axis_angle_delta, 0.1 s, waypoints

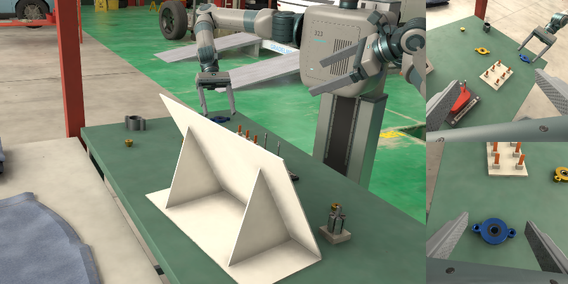R 389 -282 34, 36 64 -68, 87 -49 0, 98. L 505 176 286, 11 -84 -53, -86 -34 37, 128. Camera 1553 751 564, -68 -62 -39, -69 73 5

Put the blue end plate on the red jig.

right position: -0.2 0.2 -1.7; rotation: 0.97 -0.14 -0.19 0.4
left position: 0.0 0.0 0.0; rotation: -0.75 -0.66 0.01 0.1
